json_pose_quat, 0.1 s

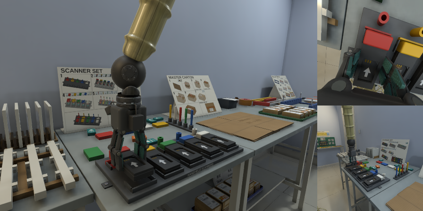R 581 59 58, 0 0 -100, -12 -99 0, 57. Base. Camera 187 332 297, 71 -68 -19, -69 -72 2
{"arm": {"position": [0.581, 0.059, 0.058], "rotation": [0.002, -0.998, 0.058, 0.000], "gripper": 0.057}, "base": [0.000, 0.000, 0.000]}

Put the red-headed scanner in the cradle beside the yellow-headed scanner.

{"arm": {"position": [0.583, 0.059, 0.050], "rotation": [-0.002, -0.998, 0.058, 0.001], "gripper": 0.048}}
